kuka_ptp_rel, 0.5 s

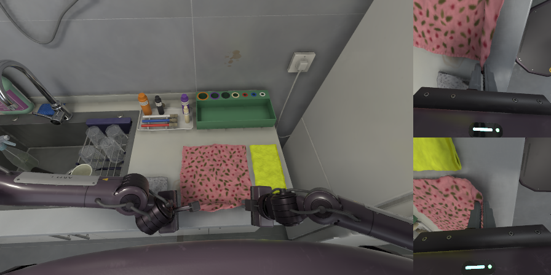R joints 2 64 -54 126 -26 -41 13, 306 -145 41, 31 29 -91, -95 9 -30, 3. L joints 59 44 -110 123 -43 -54 -121, 304 87 41, 31 -13 -94, -95 -5 -30, 4. Torso joints 822. Base. Camera 125 -4 722, 56 -3 -83, -5 -100 0

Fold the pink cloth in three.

R: PTP_REL {A1 12.27, A2 -7.82, A3 5.46, A4 -4.92, A5 -33.13, A6 4.83, A7 19.27}
R: GRIP(5.1)
L: PTP_REL {A1 4.03, A2 -2.39, A3 9.09, A4 -4.68, A5 -17.47, A6 17.04, A7 8.68}
L: GRIP(5.8)
